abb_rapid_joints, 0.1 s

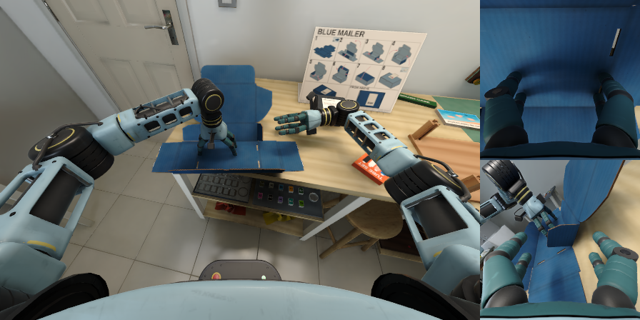R joints 61 37 -58 52 142 -82 32, 576 -145 880, -3 98 -21, 83 -9 -55, 95, tips 19 -56 131, 19 56 131, -19 56 131, -19 -56 131. L joints 78 25 -79 86 77 -93 -32, 518 82 815, 5 0 -100, 0 100 0, 112, tips 18 64 131, 19 -64 131, -19 -64 131, -19 64 131. Torso joints 574. Base. Head 0 53. Camera 126 -1 1266, 60 0 -80, 0 -100 0
T_ROB_R: MoveAbsJ [60.6,37.3,-57.8,52.2,142.1,-82.1,31.9], vmax, fine, tool0;
T_ROB_R: g_MoveTo 95.2;
T_ROB_R: Set_thumb [18.5,-55.6,131.0];
T_ROB_R: Set_index [18.6,55.8,131.0];
T_ROB_R: Set_middle [-18.6,56.0,131.1];
T_ROB_R: Set_ring [-18.6,-55.7,131.2];
T_ROB_L: MoveAbsJ [78.3,25.3,-79.0,85.6,76.6,-93.5,-31.6], vmax, fine, tool0;
T_ROB_L: g_MoveTo 111.7;
T_ROB_L: Set_thumb [18.3,64.1,131.1];
T_ROB_L: Set_index [18.6,-64.0,131.1];
T_ROB_L: Set_middle [-18.6,-64.0,130.6];
T_ROB_L: Set_ring [-18.6,63.8,130.9];
Set_torso [574.3];
Set_base [0.0,0.0,0.0];
Set_head [0.0,52.9];

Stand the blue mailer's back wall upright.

T_ROB_R: MoveAbsJ [58.6,35.1,-56.7,51.6,142.4,-80.0,38.8], vmax, fine, tool0;
T_ROB_R: g_MoveTo 95.6;
T_ROB_R: Set_thumb [18.5,-56.2,130.8];
T_ROB_R: Set_index [18.6,56.2,130.9];
T_ROB_R: Set_middle [-18.6,56.4,131.0];
T_ROB_R: Set_ring [-18.6,-56.2,130.9];
T_ROB_L: MoveAbsJ [77.6,25.6,-79.5,85.9,75.9,-92.5,-31.9], vmax, fine, tool0;
T_ROB_L: g_MoveTo 97.4;
T_ROB_L: Set_thumb [18.2,56.0,133.3];
T_ROB_L: Set_index [18.6,-51.6,134.0];
T_ROB_L: Set_middle [-18.6,-64.0,131.0];
T_ROB_L: Set_ring [-18.6,63.6,130.9];
Set_base [0.1,0.1,0.0];
